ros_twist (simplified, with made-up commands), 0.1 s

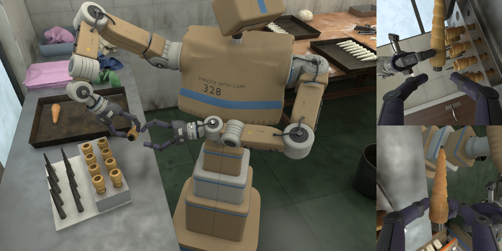R 322 -310 198, -25 53 -81, -33 74 59, 25, tips 0 -21 146, 0 20 146. L 343 -250 207, 28 -95 -14, 19 20 -96, 38, tips 0 27 146, 0 -27 146. Base. Camera 1025 71 863, -75 -19 -63, -24 97 0

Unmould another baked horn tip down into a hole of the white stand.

right_twist: {linear: {x: 0.002, y: -0.002, z: 0.006}, angular: {x: 0.09, y: 0.02, z: 0.01}}
right_gripper: {position: 0.010}
right_thumb: {thumb_x: 0.000, thumb_y: 0.000, thumb_z: 0.000}
right_index: {index_x: 0.000, index_y: 0.000, index_z: 0.000}
left_twist: {linear: {x: 0.000, y: 0.000, z: 0.000}, angular: {x: 0.00, y: 0.00, z: 0.00}}
left_gripper: {position: 0.037}
left_thumb: {thumb_x: 0.000, thumb_y: 0.000, thumb_z: 0.000}
left_index: {index_x: 0.000, index_y: 0.000, index_z: 0.000}
cmd_vel: {linear: {x: 0.000, y: 0.000}, angular: {z: 0.00}}
